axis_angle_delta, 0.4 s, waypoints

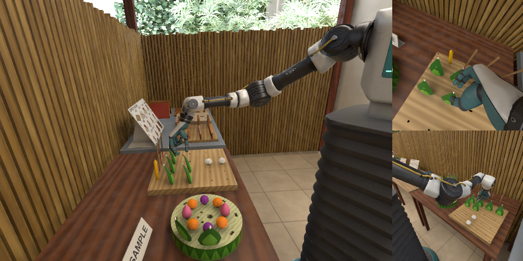R 430 -592 106, -6 43 -90, 84 -47 -28, 27, tips 15 26 125, 24 67 125, 6 67 125, -10 40 66, -21 39 59. Base. Camera 788 150 493, -48 -81 -33, -85 52 -4

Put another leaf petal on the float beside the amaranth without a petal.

position: -1.3 0.7 -4.3; gripper: 2.7; thumb: 0.0 0.0 0.0; index: 0.1 0.0 0.0; middle: 0.0 0.1 0.0; ring: 0.0 0.0 0.0; little: 0.0 0.0 0.0
base: 0.0 0.0 0.0
